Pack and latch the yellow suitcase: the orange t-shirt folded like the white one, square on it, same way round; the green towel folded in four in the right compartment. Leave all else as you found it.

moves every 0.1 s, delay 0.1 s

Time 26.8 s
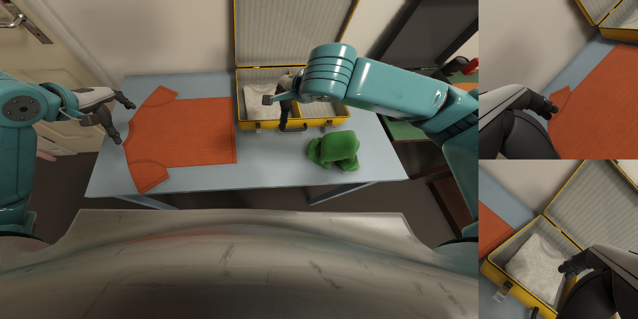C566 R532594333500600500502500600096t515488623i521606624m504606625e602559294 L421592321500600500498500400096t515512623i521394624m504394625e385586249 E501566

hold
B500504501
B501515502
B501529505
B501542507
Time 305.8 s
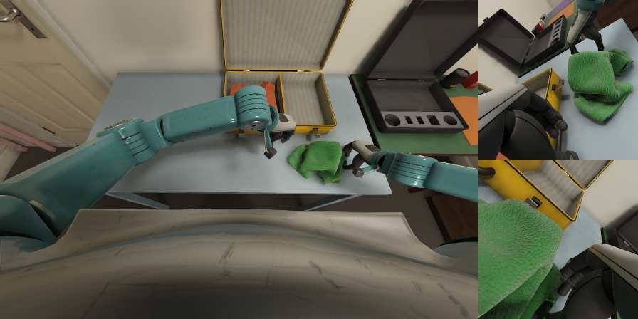C566 R599636311501600501514499599034t515522625i521571625m504572625e635546241 L532613317500600500413500450030t515476624i522431626m504431625e440580298 E501566

Rt500506500i500495500m500495500
Rt500506500i500495500m500495500
Rt500506499i500495500m500495500
Rt500506499i500495500m500494500
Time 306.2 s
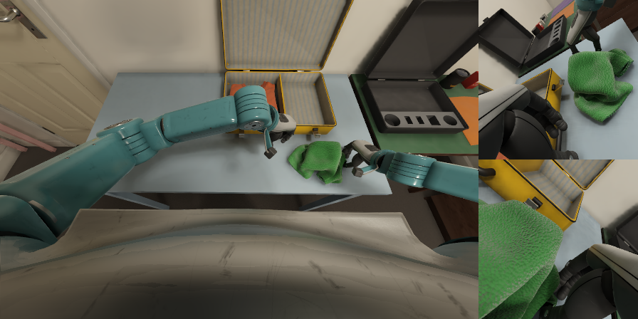C566 R599636311501600501513499599020t515530625i521565626m504565626e635546241 L532613317500600500413500450030t515476624i522431626m504431625e440580298 E501566

Rt500506500i500494500m500494500
Ri500494500m500494500
Rt500506499i500493499m500493499
R500502498t500508499i500493499m500493499
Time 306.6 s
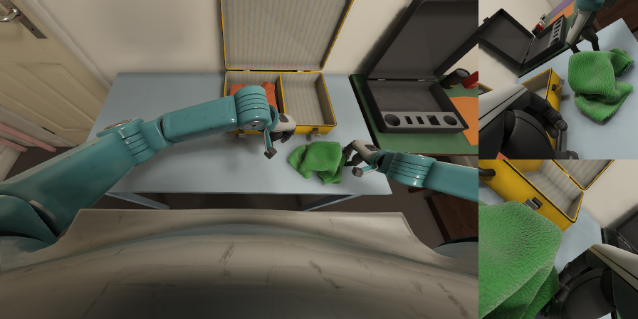C566 R599636311501600501513499599010t515534626i521560626m504559627e635546241 L532613317500600500413500450030t515476624i522431626m504431625e440580298 E501566

Rt500504499i500498499m500492499
Rm500492499
Rt501506498i500497499m500497498
Rt502512497i500493498m501497497
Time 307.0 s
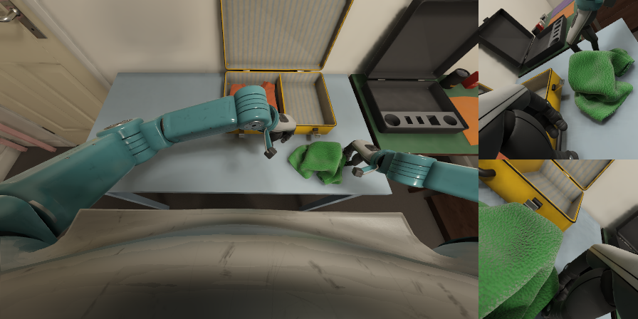C566 R599636311501600501513499599007t514534626i521558626m504555627e635546241 L532613317500600500413500450030t515476624i522431626m504431625e440580298 E501566

Rt502516495i500490497m501495497
Rt503518494i499489496m500494497
hold
hold
R503498499
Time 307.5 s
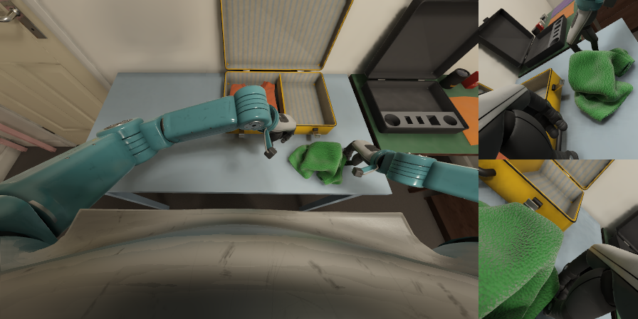C566 R599636311501600501513499599003t514538625i521557625m503554626e635546241 L532613317500600500413500450030t515476624i522431626m504431625e440580298 E501566

R506493499
R507490499
R505488500
R505488500500499500500
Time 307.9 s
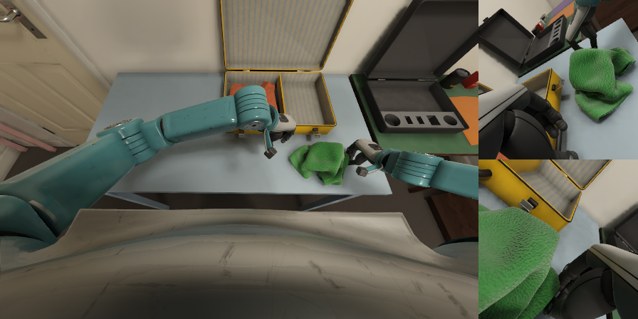C566 R601634310501600500514499599003t513538625i521556625m503554626e636543240 L532613317500600500413500450030t515476624i522431626m504431625e439580298 E501566

R505488500500497500500
R505488500500495500500
R504488500500495500500
R504488501500495500500
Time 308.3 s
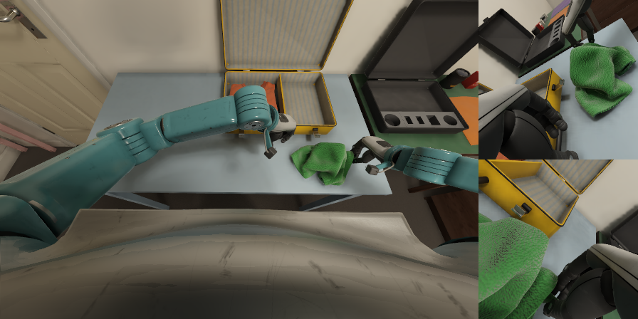C566 R603629310501600500510500600003t513538625i521556625m503554626e636538238 L532613317500600500413500450030t515476624i522431626m504431625e439580298 E501566

R504488501500495500500
R504488500500495500500
R503489500500495500500e500494493
R502493500
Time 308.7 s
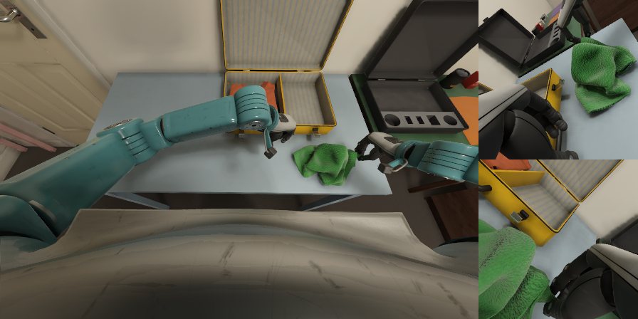C566 R605623310501600500502500600003t514538625i521556625m503554626e636533235 L532613317500600500413500450030t515476624i522431626m504431625e440580298 E501566

hold
hold
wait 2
R500497500501499501500 L498500500501500499500
R499493499503497501500 L495499500501500498500
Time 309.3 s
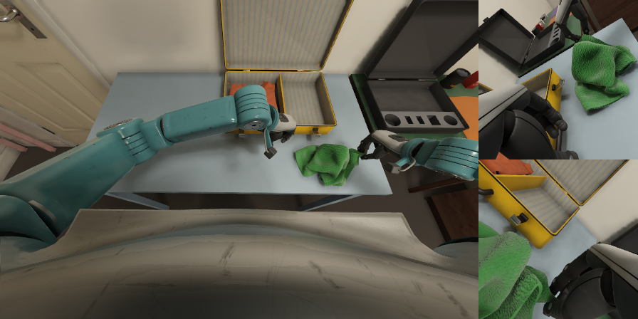C566 R605622310501600500500500600003t514538625i521556625m503554626e636533234 L532613317500600500413500450030t515476624i522431626m504431625e440580298 E501566

R497487498506495501500 L491498500502500497500
R495482497509493501500 L488497499502501496500
R493476497510491502500 L485497499503501495500e477501496
R491472496511490502500 L483496499503501494500
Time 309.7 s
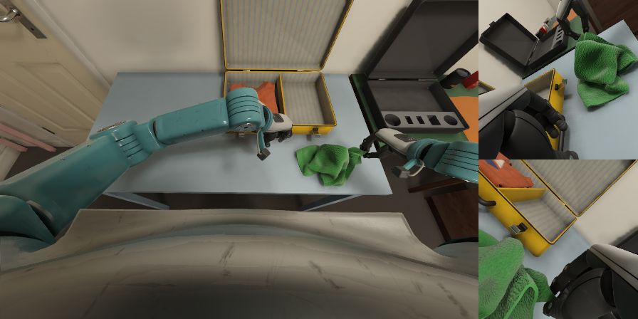C566 R604617310499600509493491599002t514538625i521556625m503554626e636528231 L528612317504600503413505450030t515476624i522431626m504431625e435581297 E501566

R490470497512491502500 L483495499503500494500
R489469498512491502500 L483495499503500495500
R489469498511491502500 L483495499503501495500
R488470498511490503500 L483495499503501494500
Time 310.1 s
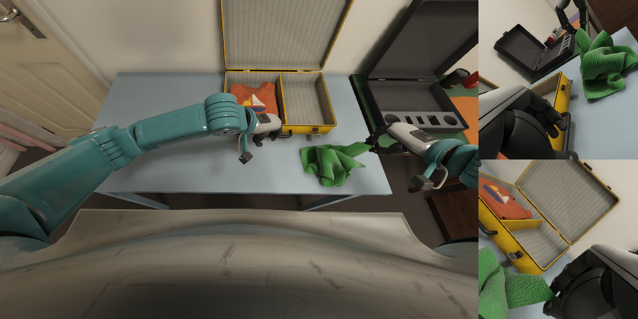C566 R600605309495597524480475595002t514538625i521556625m503554626e634523222 L522610317512599507414514451030t515476624i522431626m504431625e424582294 E501566

R487470499511490504500 L484495499503501494500
R487470499510491505500 L485495500503501494500
R486471499510491505500 L485495500503501494500
R485471500510491505500 L485495500503501494500
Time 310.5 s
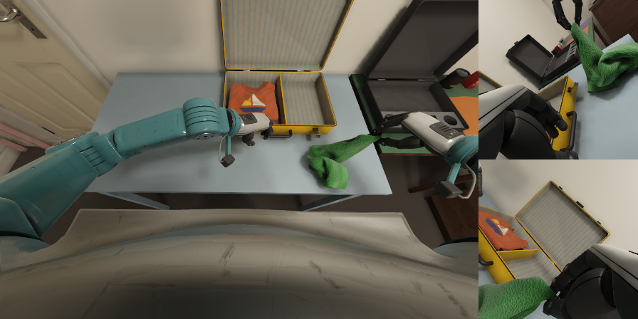C566 R594592309486592538470460586002t515539625i521556625m503554626e632523212 L515608317521597511415524454030t515476624i522431626m504431625e414583290 E501566

R485471500509492505500 L486496499503501495500
R485471500509492504500 L487495500503500495500
R484471501509492504500 L487495500503501495500
R484471501509492505500 L487495500503501495500
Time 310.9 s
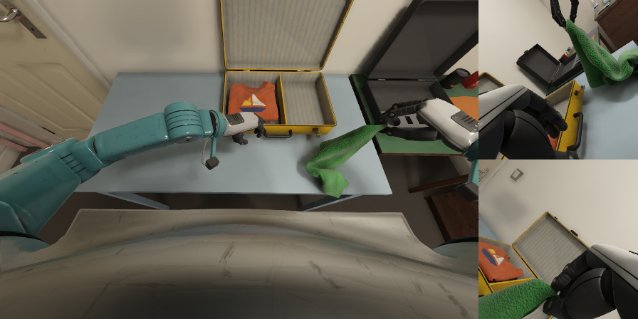C566 R587580309475584547463447576001t515539625i521556625m503554626e630526206 L510606317529595516417533456030t515476624i522431626m504431625e405582285 E501566

R485471501509492505500 L487495500503501494500
R485471500509492505500 L488496499503501494500
R485471500508493505500 L488496499503501495500
R485471501507494505500 L488495499503501495500
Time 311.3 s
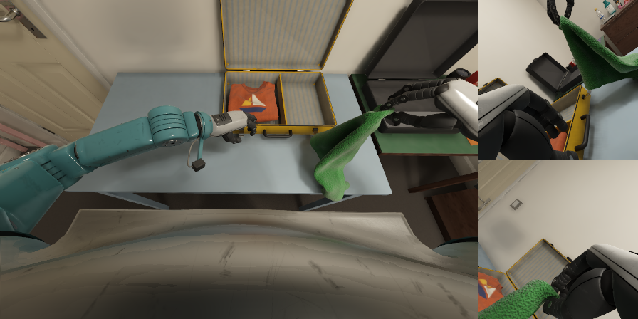C566 R580567310464576554458435564001t515539624i521556625m503554626e629530204 L505604317537591519419541459030t515476624i522431626m504431625e398581280 E501566

R485470502506495505500t501515495 L488496500502500494500
R485471501506495506500m501498499 L488496500502500494500
R485471501507495506500 L488496500503501495500
R485471501507495506500 L489495499503501495500
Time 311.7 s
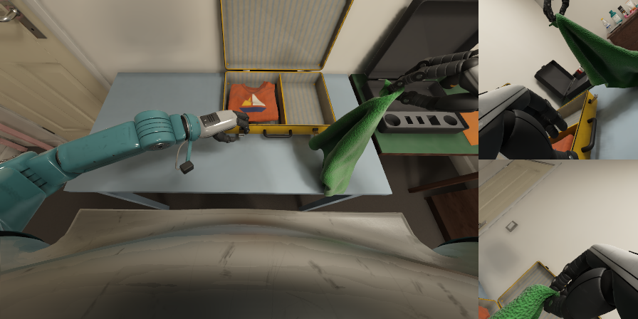C566 R574555310454568557459427554000t515541624i521556625m504549623e630532204 L500601317544587522422549461030t515476624i522431626m504431625e391579275 E501566

R484470501506495505500 L489495499503501494500
R484471501506495505500 L489496499503501494500
R485471501506495506500 L489496500503501495500
R486471501506495506500e505511512 L490496500502501495500
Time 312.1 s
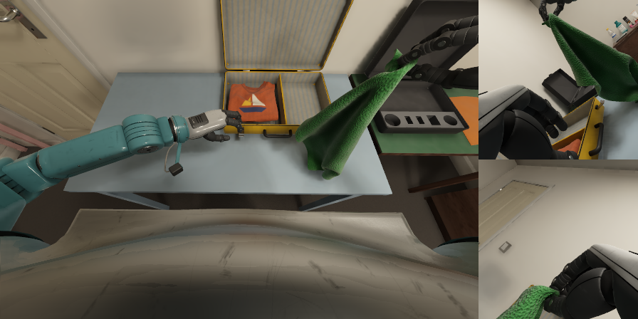C566 R567542311445559560461419544000t515542624i521557625m505549623e631534208 L496599317551582525426557464030t515476624i522431626m504431625e386576270 E501566

R487474501506496505500 L491496500502501495500
R488477501505497504500 L493497500502500496500
R491483501504497504500 L494498500501500497500
R494488501 L496498499501500498500
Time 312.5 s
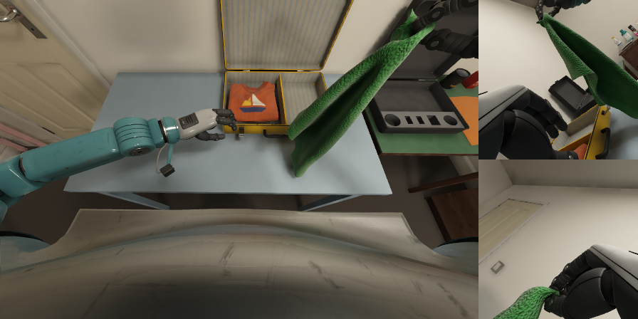C566 R561531311438550561464413535000t515542624i521557625m505549623e633538213 L492597317557578527430563467030t515476624i522431626m504431625e382572267 E501566

R497494501501499501500
R499497500 L500500500
hold
hold
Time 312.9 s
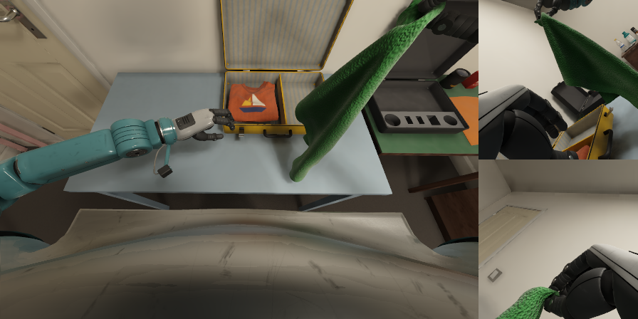C566 R559527312436547560465412532000t515542624i521557625m505549623e634538215 L491597317558576528431564467030t515476624i522431626m504431625e381572267 E501566

hold
hold
hold
hold
